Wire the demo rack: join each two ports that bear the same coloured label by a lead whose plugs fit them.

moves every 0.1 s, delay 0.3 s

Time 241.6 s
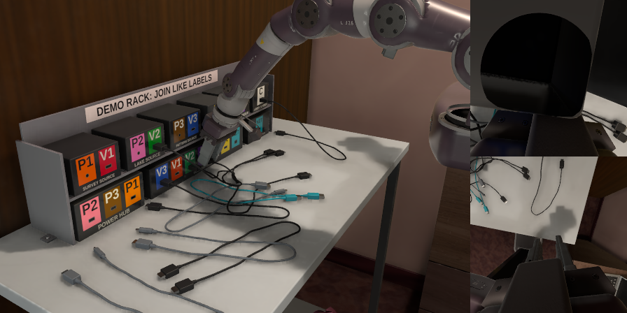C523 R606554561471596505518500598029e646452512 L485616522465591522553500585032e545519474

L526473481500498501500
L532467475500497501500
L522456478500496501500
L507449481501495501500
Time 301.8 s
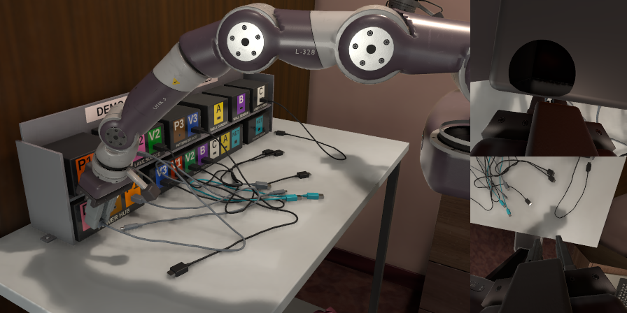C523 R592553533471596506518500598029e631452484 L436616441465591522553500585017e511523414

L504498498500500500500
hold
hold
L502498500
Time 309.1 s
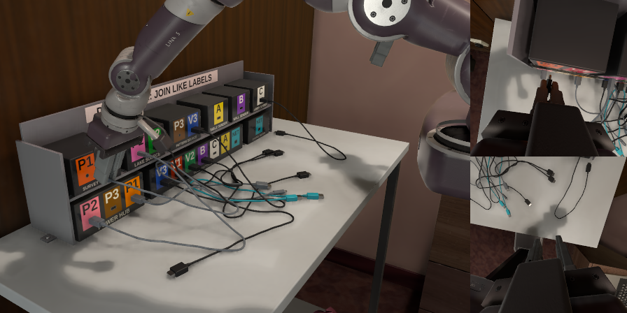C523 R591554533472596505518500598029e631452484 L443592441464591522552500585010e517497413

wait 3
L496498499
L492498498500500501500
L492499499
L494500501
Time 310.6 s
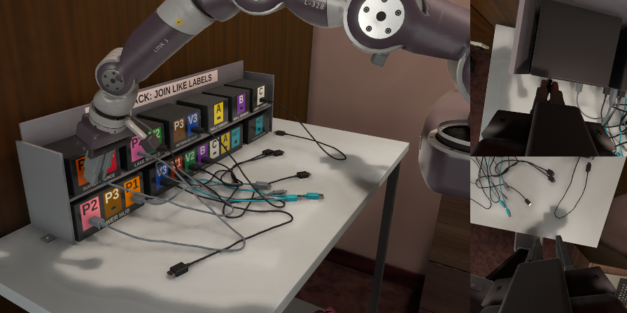C523 R591554533471596505518500598029e631452484 L437593442465591522552500585010e514503414

L498498501501500502500
L503498497
L504498497500500501500
hold
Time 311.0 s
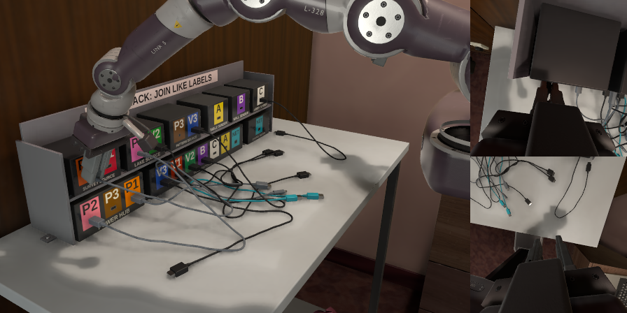C523 R592554533471596506518500598029e631452484 L436593443465591522552500585010e514506414

hold
L502498499
L500498500500500499513
hold
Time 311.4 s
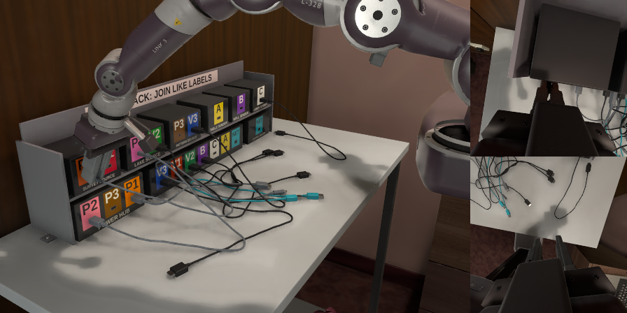C523 R591554534472596505518500598029e631452484 L436593443463590522552500585010e514503414

L500498500
hold
L502498499
L508490495
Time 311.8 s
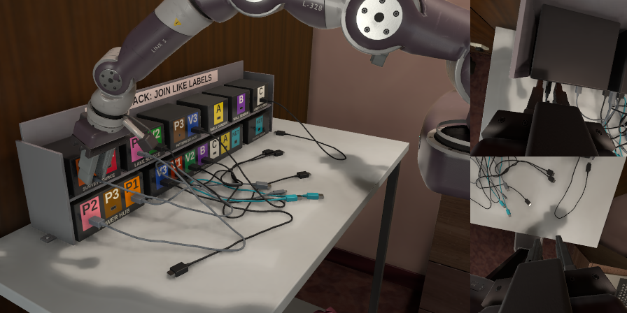C523 R591554533471596505518500598029e631452484 L436593443464591522552500585023e514504414

L517482491500501501500
L533479489500508501500
L547481492500516500516
L553488510500524500500
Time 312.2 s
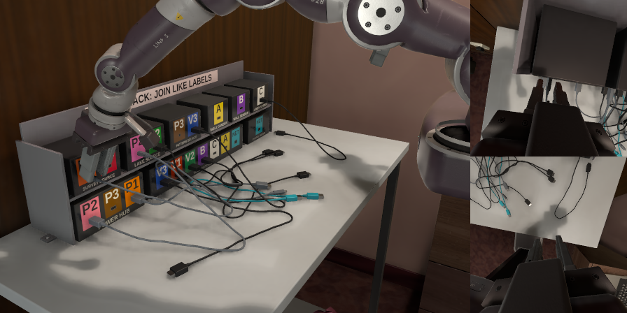C523 R591554533472596505518500598029e631452484 L438590441464591522553500585023e515501413

L553495529499530500500
L551498540499532500500
L549499544500532500500
L549499544500532500500
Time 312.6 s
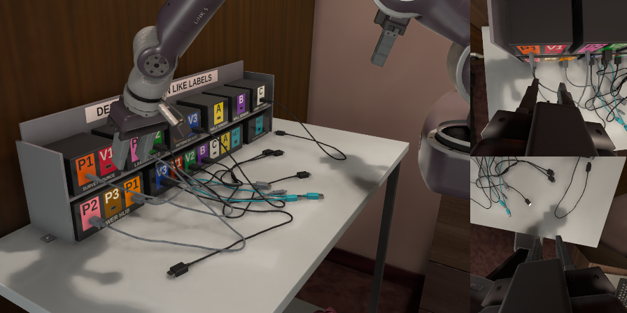C523 R591554533471596505518500598029e631452484 L458584443470590531574501567039e523485411

L550499542500532500500
L550499542501532500500
L550499542501532500500
L549499542500532500500
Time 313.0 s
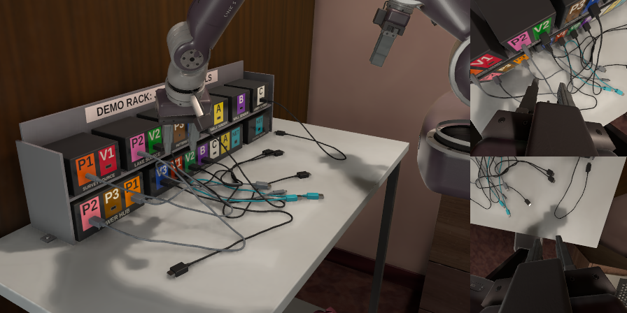C523 R591554534472596505518500598029e631452484 L476583460485591540595502531039e529481418

L549501541500532500500
L548508539501532500500
L545519535501532499500
L535535526501532500500
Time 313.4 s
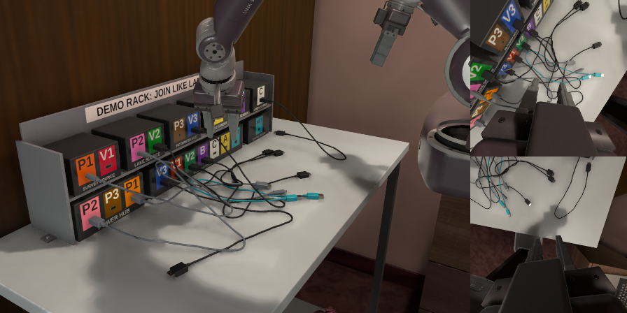C523 R591554533472596505518500598029e631452484 L500584481507591541597503478039e535481428

L524547517501532500500
L515548508502532500500
L509543501502531500500
L506532498501526500500
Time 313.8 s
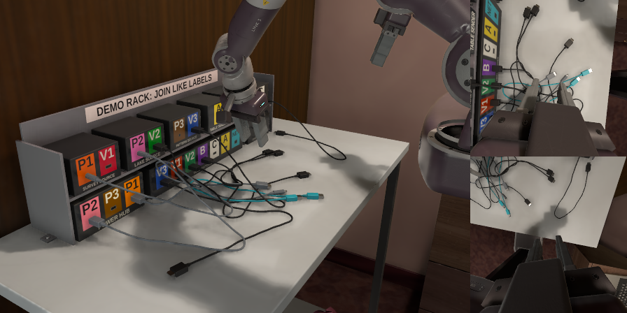C523 R591554534471596505518500598029e631452484 L516595495525591534576503435039e537491440

L504521498501519500500
L502511499501511501500
L501504499
hold
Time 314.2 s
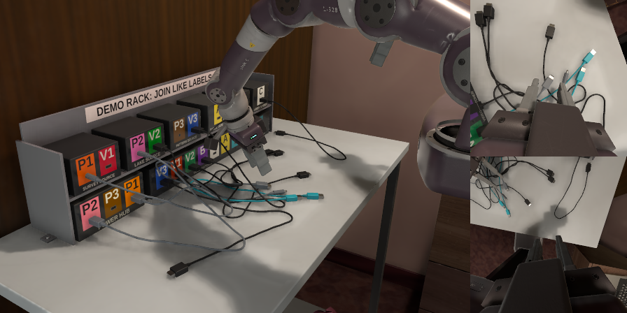C523 R591554534471596505518500598029e631452484 L520612497538590521542503409039e534511448

hold
hold
hold
L500505501504500502495
L500512502507499504500
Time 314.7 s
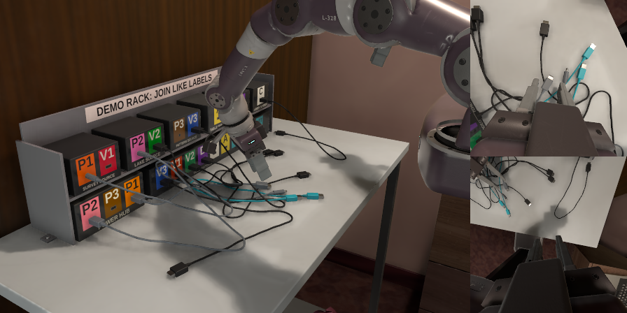C523 R591554534471596505518500598029e631452484 L520614497539590519536504407039e533515449

L500514501505499504500
L500513499502499502500
L501510499
L501506499
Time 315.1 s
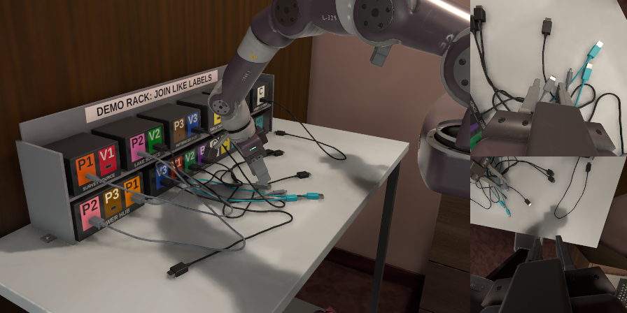C523 R591554534471596505518500598029e631452484 L520618497535590525537511408034e533516448

L500502499
hold
hold
L501500499500500500466
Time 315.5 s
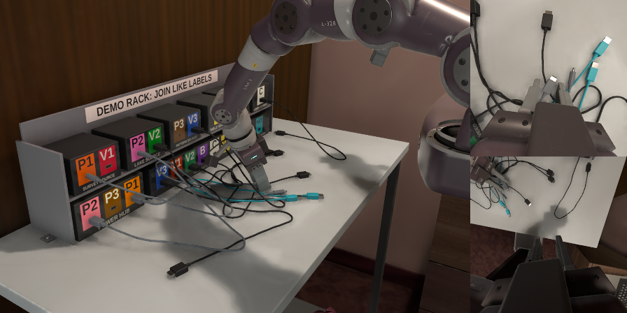C523 R591554534471596505518500598029e631452484 L520622497534590525537512408034e533519449

hold
L500499499
hold
hold
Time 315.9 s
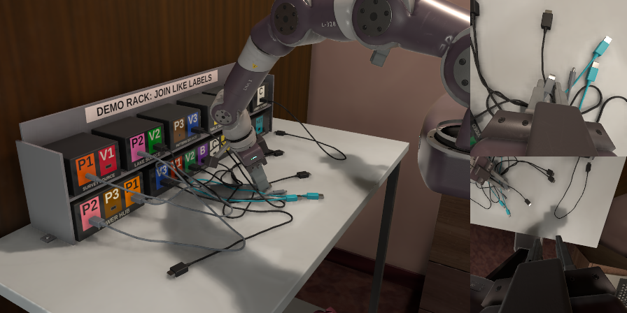C523 R591554533471596505518500598029e631452484 L520622497534590525537512408017e533519449

hold
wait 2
L501499499500500500510
L501499499500500500506
hold
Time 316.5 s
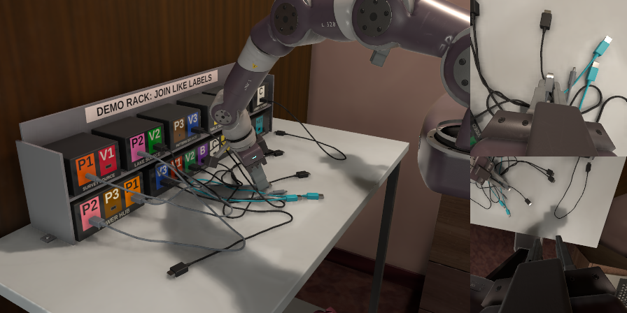C523 R591554534471596505518500598029e631452484 L520622497534590525537512408016e533519449

hold
hold
hold
L502500499
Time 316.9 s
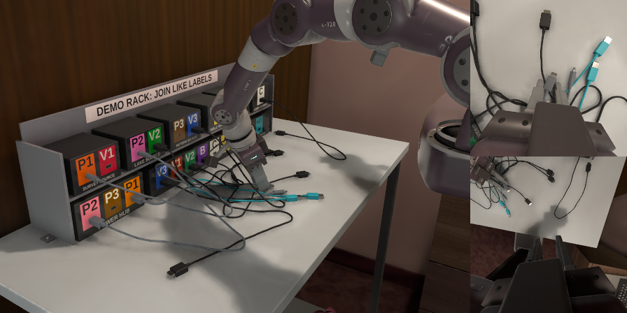C523 R591554534471596505518500598029e631452484 L520622497534590525537512408022e533519449

L505500500
L505500501500500500478
hold
hold
L501499499
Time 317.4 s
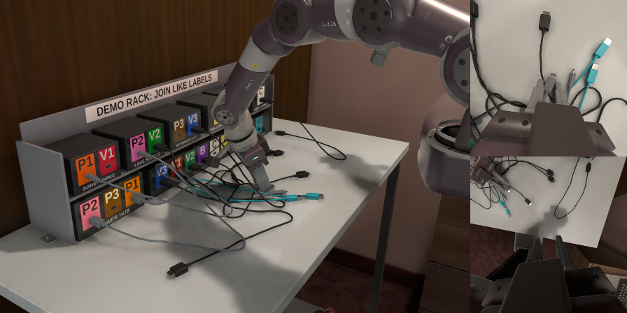C523 R591554534471596505518500598029e631452484 L521622498534590525537512408022e534519449

hold
hold
hold
hold
L501499498501500500518
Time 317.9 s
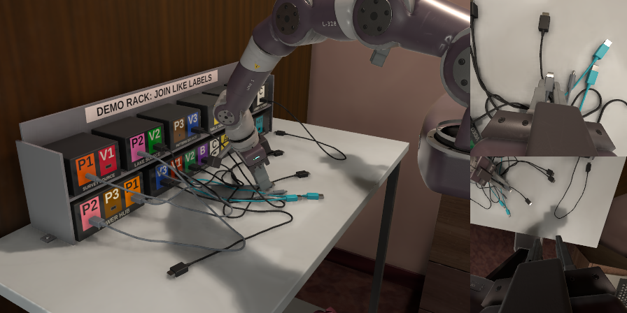C523 R591554534471596505518500598029e631452484 L521622498534590525537512408016e534519449

L501499497
L501499498500500500500
hold
L500499499
hold
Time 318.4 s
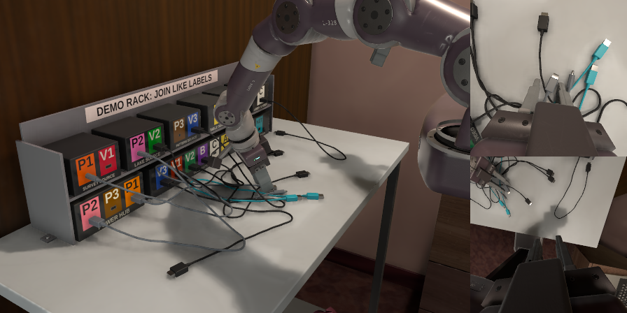C523 R591554534471596505518500598029e631452484 L522622498534590526537512408034e534519449

hold
L503499496498502499500
L505500494496504499500
L505501497497503500500
L505501500
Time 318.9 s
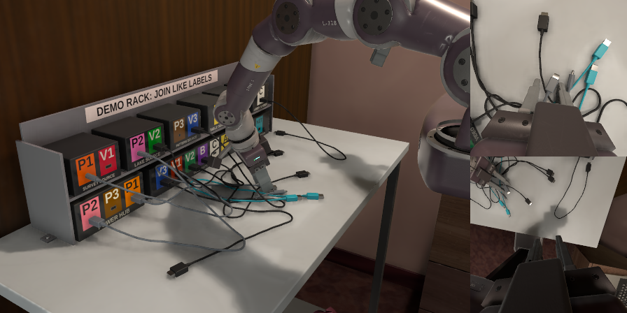C523 R591554534471596505518500598029e631452484 L522622498534590526537512408034e534519449

L504500500
hold
hold
L501500499500500499466
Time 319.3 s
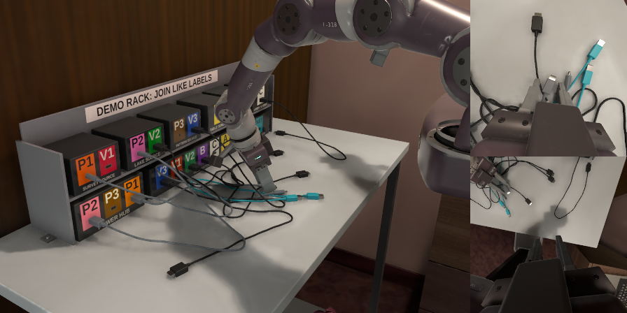C523 R591554534471596505518500598029e631452484 L523623497536591520533508406035e535519450

hold
hold
hold
hold
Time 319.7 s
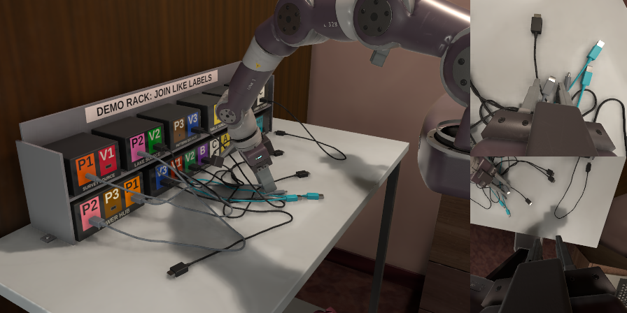C523 R591554533471596505518500598029e631452484 L524623497536591520533507406027e535519450

hold
hold
hold
hold
hold
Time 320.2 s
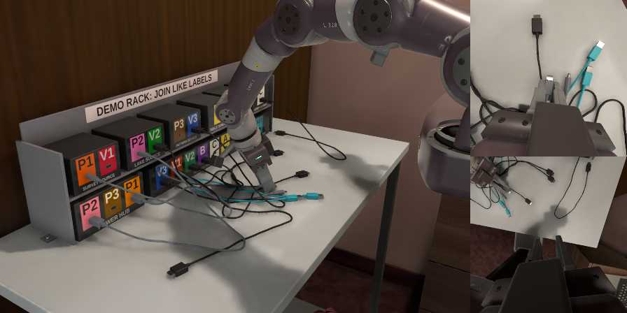C523 R591554534471596505518500598029e631452484 L524623497537591520533508406017e535520450

L501492499
L500480498500499500500
L497459498500492500500
L495442498500484499500
L491436496500477498500
L485439493500471497500
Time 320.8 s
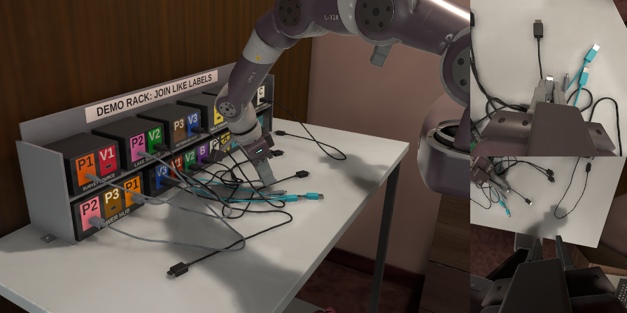C523 R591554534471596505518500598029e631452484 L524617497536591521536508407017e535516450

L471452483500469497500
L456468472500469497500
L448482465501468497500
L445492463501468498500
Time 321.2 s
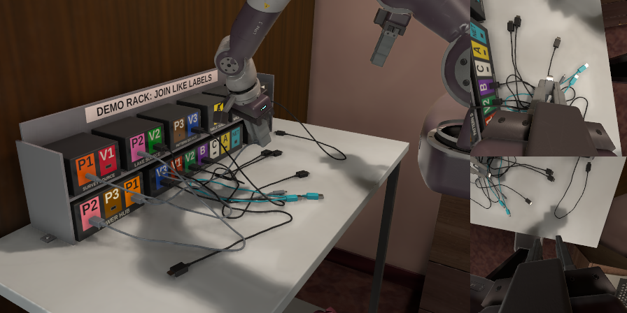C523 R591554534471596505518500598029e631452484 L518591494527590534568507427017e538493442

L444497462501468498500
L444498462501468499500
L444501462501468499500
L444504462501468500500
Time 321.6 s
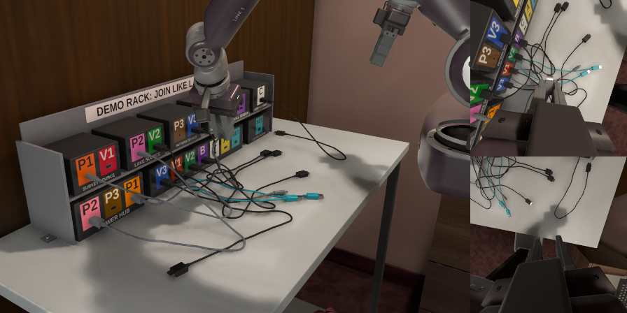C523 R591554533471596505518500598029e631452484 L495584479512588545594504467017e533485428

L444510463502468500500
L446516465502468500500
L457532471502468500500
L469546480502468501500
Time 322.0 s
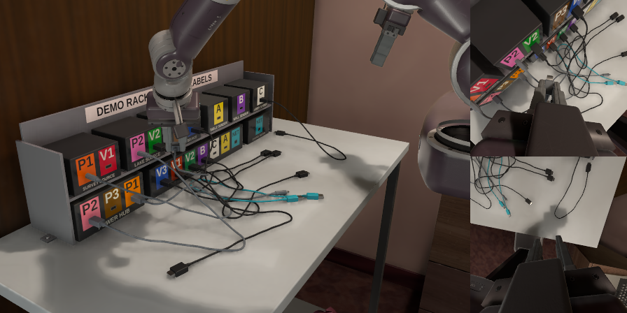C523 R591554533471596505518500598029e631452484 L471586462491587548599502515017e525488418

L480549489502467502500
L489545495501468502500
L494534498501474501500
L497522499501480501500
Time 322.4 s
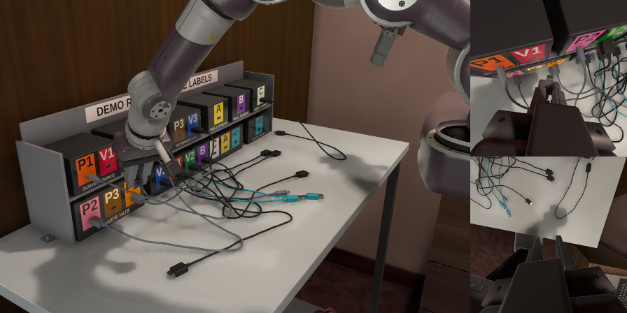C523 R591554533471596505518500598029e631452484 L455599452472586543584500554017e518500413

L499511499500488501500
L500504500
hold
L501500500
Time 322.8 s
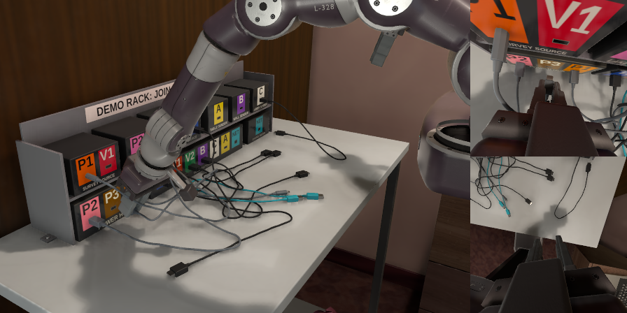C523 R591554533471596505518500598029e631452484 L451614450456585530556500583016e518512418

hold
hold
hold
hold
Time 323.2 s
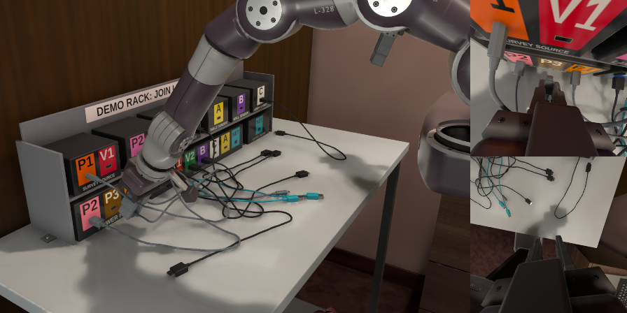C523 R591554533471596505518500598029e631452484 L451616451455585528553500585016e518513419

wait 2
L495498500
L491497501
L493499502
L495500502
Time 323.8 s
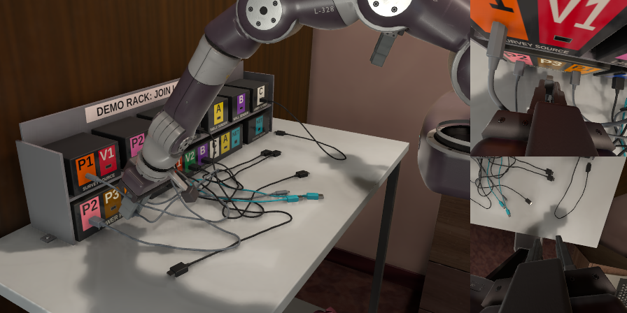C523 R591554533471596505518500598029e631452484 L450616451455585528553500585016e518513419

L495501502
L495501503
L495500504
L493499505501500500500
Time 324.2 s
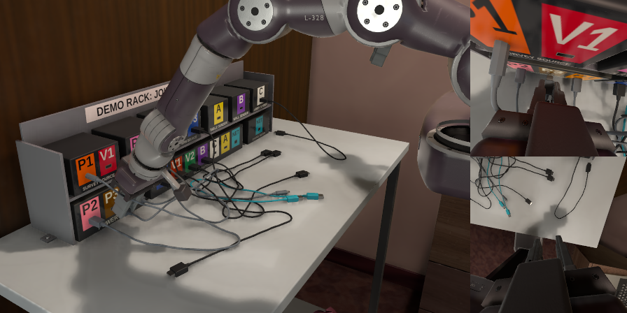C523 R591554533471596505518500598029e631452484 L447616452455585528553500585016e516514420

L490499506
L488499507501500502500
L490499506
L492498504
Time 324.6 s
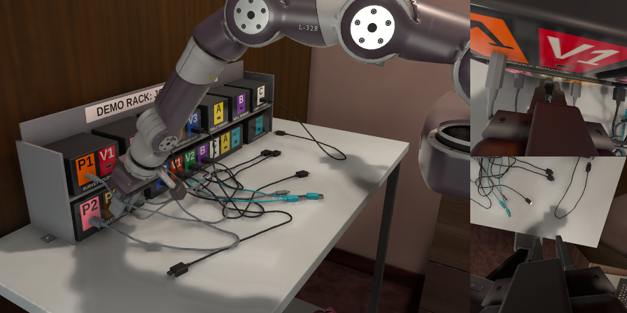C523 R591554533471596505518500598029e631452484 L445616453455585528553500585016e514515421

L497498501501500501500
L503498498500500500500
L504498497
hold
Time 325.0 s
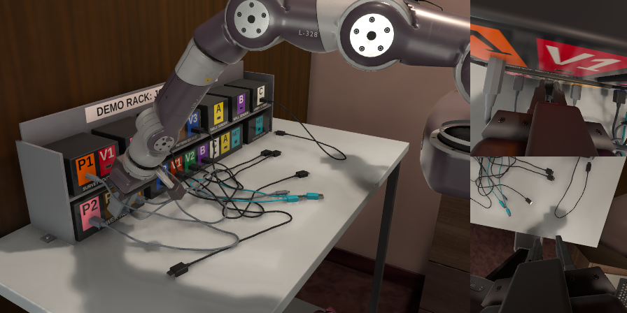C523 R591554533471596506518500598029e631452484 L444616453455585528553500585016e514517421

hold
hold
L502498499
L500498500500500500513
